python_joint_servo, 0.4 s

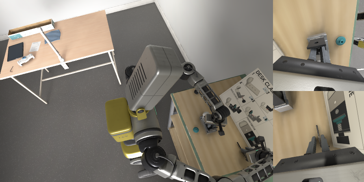R joints 73 36 -78 50 -77 79 -83, 572 -246 62, -2 42 -91, 100 4 0, 17. L joints 84 -2 -101 70 -92 78 -41, 449 -69 59, 0 0 -100, -92 40 0, 14. Torso joints 457. Base. Camera 42 -331 1106, 0 52 -86, 97 -20 -11
right.servo_j([1.273, 0.625, -1.353, 0.870, -1.344, 1.376, -1.454])
right.gripper.move(0.017)
left.servo_j([1.469, -0.032, -1.757, 1.219, -1.608, 1.366, -0.716])
left.gripper.move(0.014)
torso.move(0.457)
base.move(0.000, 0.000, 0.000)

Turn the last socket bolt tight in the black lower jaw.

right.servo_j([1.271, 0.623, -1.353, 0.866, -1.344, 1.375, -1.457])
left.servo_j([1.472, -0.032, -1.767, 1.218, -1.596, 1.359, 0.235])
torso.move(0.458)
